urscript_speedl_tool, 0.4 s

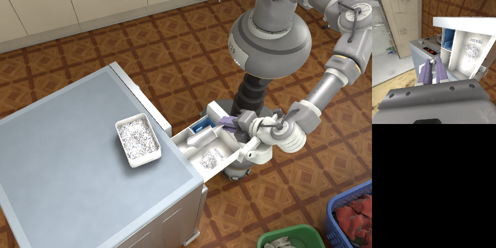R 142 793 489, -57 63 53, 52 77 -37, 14. Camera 1021, 2 85 52, 100 -2 0

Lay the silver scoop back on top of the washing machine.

speedl(in_tool([-0.240, -0.010, 0.097, -0.77, -0.48, 0.49]), a=5)
rq_move(255)
